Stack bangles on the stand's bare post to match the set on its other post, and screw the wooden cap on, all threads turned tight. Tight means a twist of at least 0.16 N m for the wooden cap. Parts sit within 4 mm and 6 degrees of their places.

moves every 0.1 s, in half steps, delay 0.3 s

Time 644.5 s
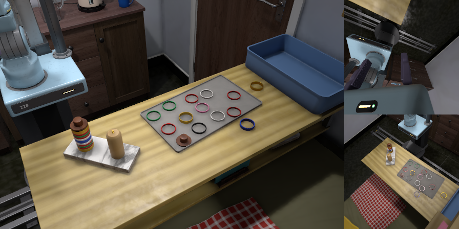C543 R368609412500600500461500408072e348536488

hold
B500502500
B500507500
B500514500
B500521500
B500528500
B500535500
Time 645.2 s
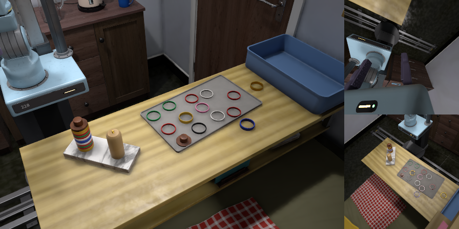C543 R370609413500600500461500408072e349536488

B500540500
B501545500
B501551500
B500556500
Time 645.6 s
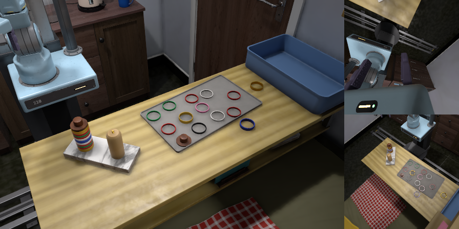C543 R381609420500600500461500408072e359536494

B500560500
B500562499
B500565499
B501568500
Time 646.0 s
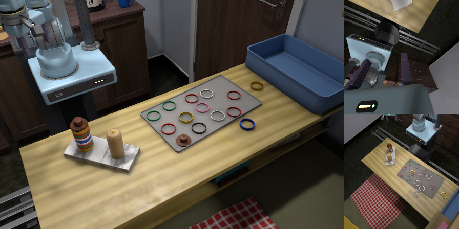C543 R401609431500600500461500408072e377536506

B501569500
B500570500
B500570500
B500569500
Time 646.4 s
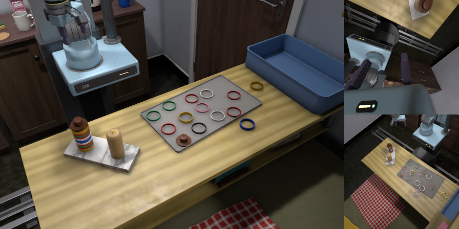C543 R429609448500600500461500408072e408536524

B500567500
B500565500
B500562500
B501560499
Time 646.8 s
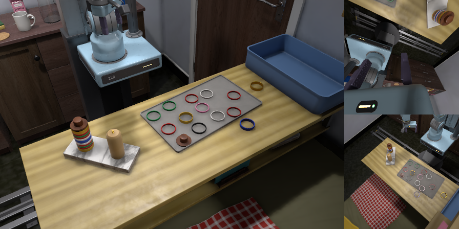C543 R454609464500600500461500408072e434536540

B501554500
B500550500
B500545500
B500540500
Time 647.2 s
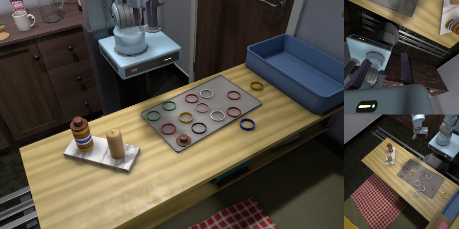C543 R475609475500600500461500408072e451536550

B500534500
B500527500
B500520500
B500512500
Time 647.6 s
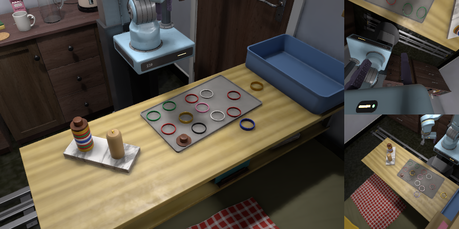C543 R492609486500600500461500408072e472536562

B500506500
hold
hold
R503502487498504496500
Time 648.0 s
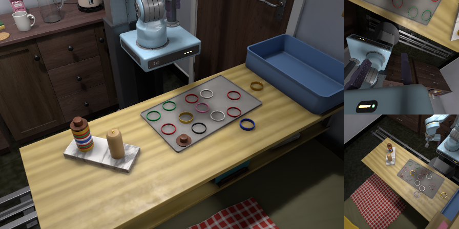C543 R497609489500600500461500408072e477536565

R508504473496508492500
R512510453493514487500
R514514437489518481500
R516518436487522477500
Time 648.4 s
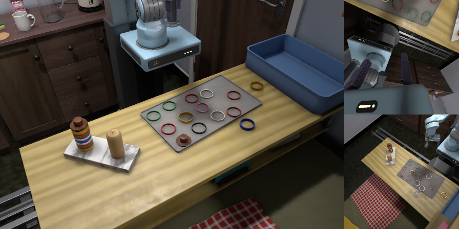C543 R498609487502600499459500409072e477536565

R515522443486524476500
R511526455485524478500
R507532462482524478500
R507538469482524478500
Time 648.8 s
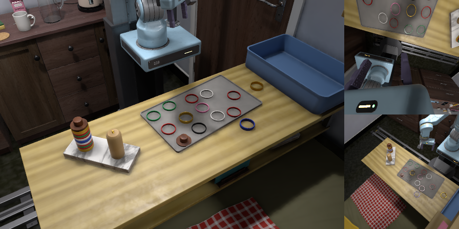C543 R501612475515598490446500416072e479537557

R505540478481524479500
R504544485479524481500
R503546490481522482500
R499542494484518485500
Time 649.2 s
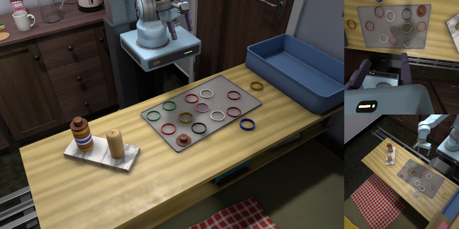C543 R503620467528593474432500427072e479538554

R498536499486514489500
R499530504486512492500
R500530503491512493500
R500526500492510494500
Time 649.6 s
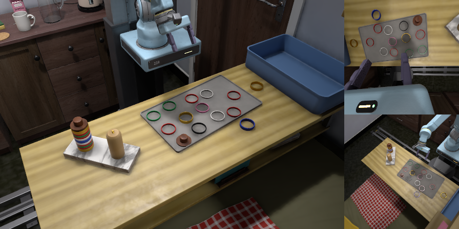C543 R503629465533584458421501438072e479538553

R500520500492508494500
R499518504494508495500e485502490
R500518503495506496500e490502490
R499518502494506498500e499504489
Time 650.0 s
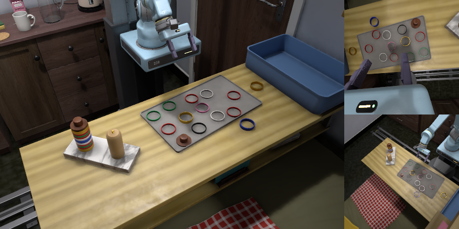C543 R503636466534579449416500445072e477539550

R500520503494506498500
R500518503494506495500
R499520502494506495500
R500530500491508495500
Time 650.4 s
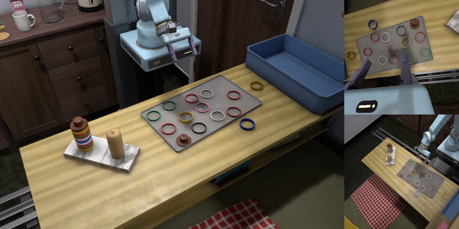C543 R503639466533576444414500449072e476539549

R500540500489510494500
R500544500487512494500
R498544499488512496500
R503552492491508498500
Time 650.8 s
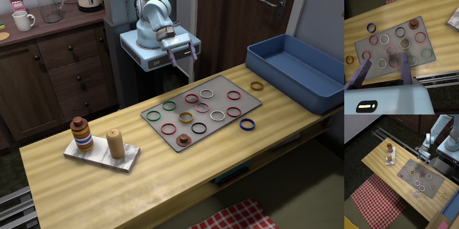C543 R503645467533572439411501454072e479540545

R506558487496504499500
R506544487
R503524492
R502510497
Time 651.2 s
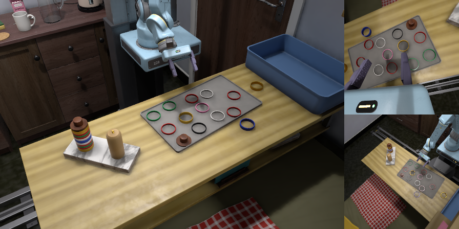C543 R504656466530566431408500460072e488546534

hold
hold
hold
hold
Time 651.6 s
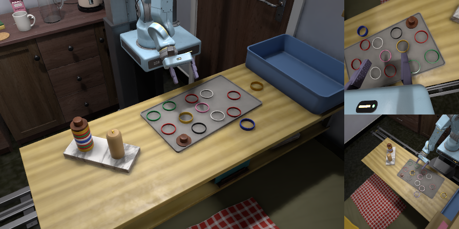C543 R504661464530566431408500460072e491550527

R497510498
R494522495500500500493
R490544490
R487562487
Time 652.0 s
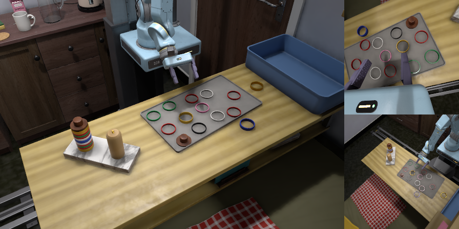C543 R504661464530566431408500460072e491550527

R485574480
R487576477
R497562475
R504542475
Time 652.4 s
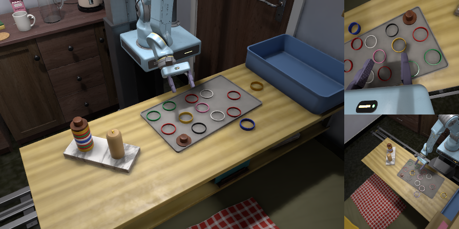C543 R501674461530566431408500460065e494561513

R505524481
R504512488
R504504495
R501502498
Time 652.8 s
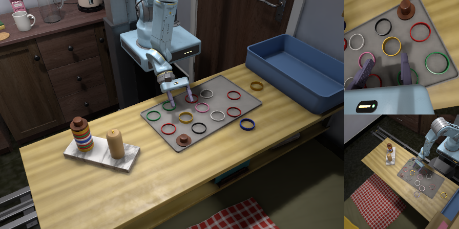C543 R501684456530566431408500460065e497569505

hold
hold
hold
R505508491
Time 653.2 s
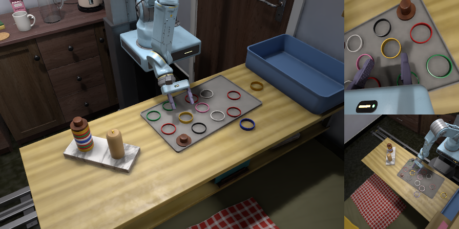C543 R502685455530566431408500460065e497571504

R508516481
R510522475
R511526473500502500500
R510524475
R508518481
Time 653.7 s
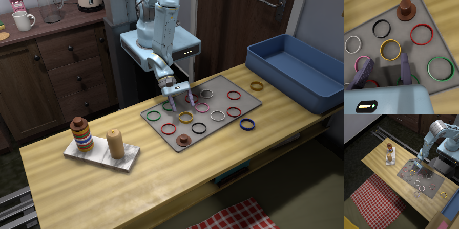C543 R503687453530566431408500460065e498573502

R504510488
hold
hold
R500500500500500500487
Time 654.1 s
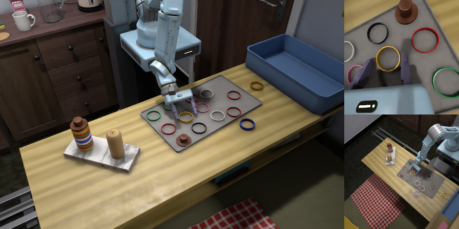C543 R505691448529566431408500461065e500578499

hold
hold
hold
hold
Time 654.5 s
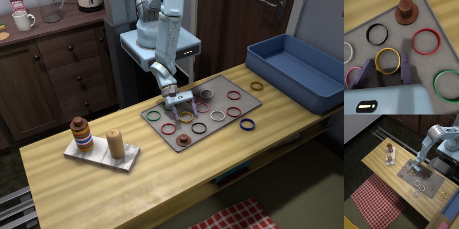C543 R505692447529566431408500461063e500579498

hold
R497486498500500500495e486488504
R491472493500502500500
R474454482500506500500
R458442469500508500500
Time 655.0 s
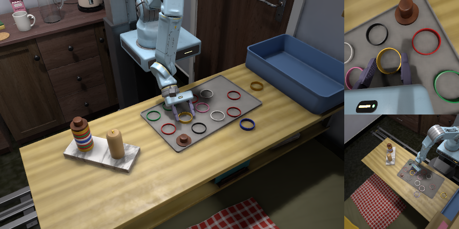C543 R505692447529566431408500461055e500579498

R440440457500510500500
R427444447500512500500
R421446442498514499500
R421446442498516499500
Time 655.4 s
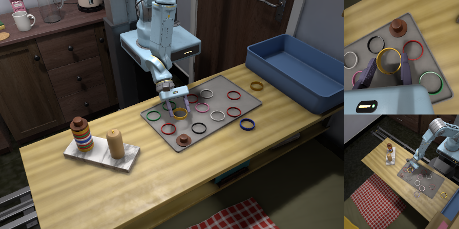C543 R498681442526566430406500465055e495571502

R421446442500516500500e442482512
R422446440500514500500
R421446442500514500500
R424448444500514500500
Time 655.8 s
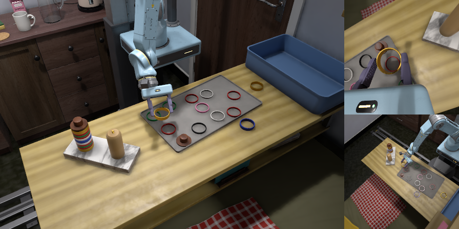C543 R482670430519566427403500475055e483566505

R425448443500514500500
R424450442500512500500
R424462442500512500500
R426478446498510499500
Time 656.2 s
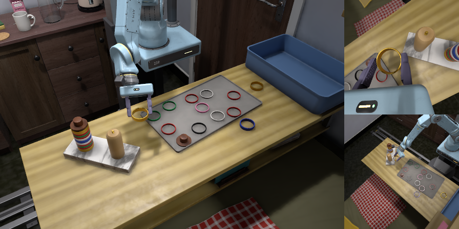C543 R465659417511566425401500486055e471563508

R446500459498506499500
R466514475500504500500
R484520488
R495518496
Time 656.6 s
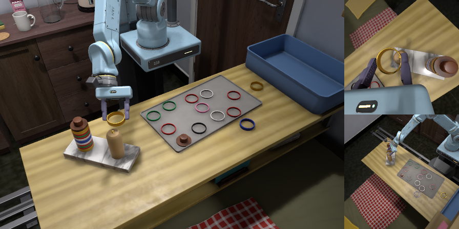C543 R448652404504566425400500495055e451568506

R500512500
hold
R500502500
hold
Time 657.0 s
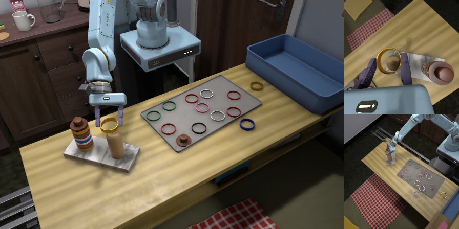C543 R446656402504566425400500495055e451570504

hold
hold
R505510504e508502496
R508520506
R506526505
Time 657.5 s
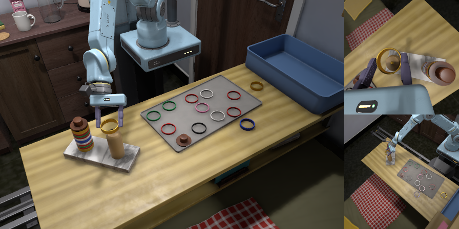C543 R446656402503566425400500495055e451571504

R503526502
R502528501
R500528500
R499530502
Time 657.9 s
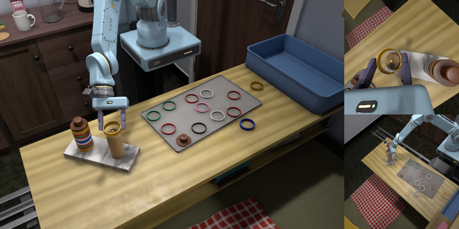C543 R447661403504566425400500495055e455572501

R500534500
R500546500
R500558500
R500564500
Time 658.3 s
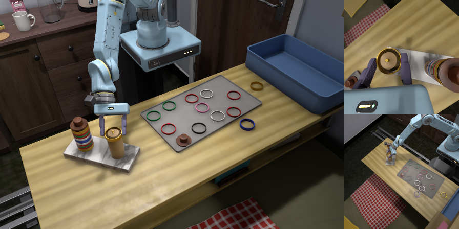C543 R447667403504566425400500495055e457575498

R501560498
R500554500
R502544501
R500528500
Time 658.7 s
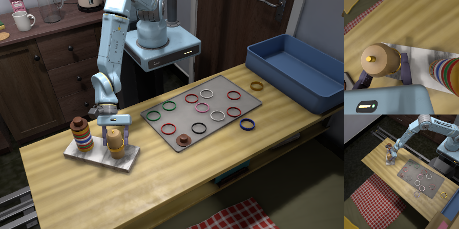C543 R447680403504566425400500495055e461582493

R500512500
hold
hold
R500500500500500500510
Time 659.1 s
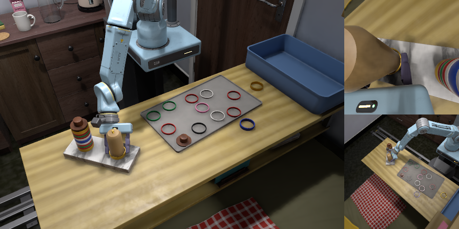C543 R447688403503566425400500495055e463589488

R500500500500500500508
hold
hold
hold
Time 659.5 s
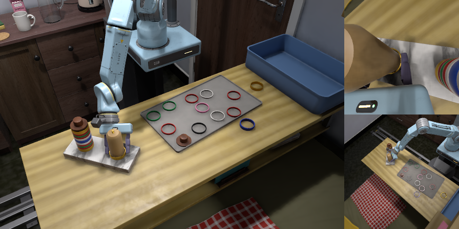C543 R447688403504566425400500495062e464590488

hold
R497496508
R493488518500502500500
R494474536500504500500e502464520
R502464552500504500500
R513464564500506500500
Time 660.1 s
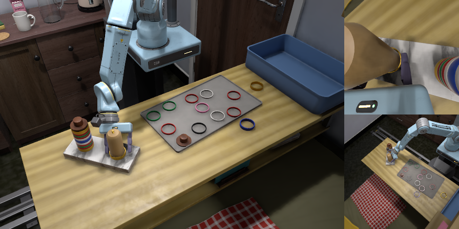C543 R446687405503566425400500496062e464588489

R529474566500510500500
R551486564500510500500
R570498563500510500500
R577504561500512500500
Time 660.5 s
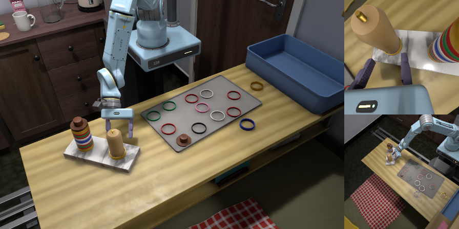C543 R448680416500566425400500500062e467580494

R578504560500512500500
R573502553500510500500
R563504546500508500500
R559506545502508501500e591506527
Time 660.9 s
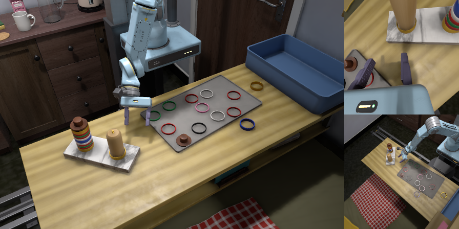C543 R463679430494565425400500508062e484574499

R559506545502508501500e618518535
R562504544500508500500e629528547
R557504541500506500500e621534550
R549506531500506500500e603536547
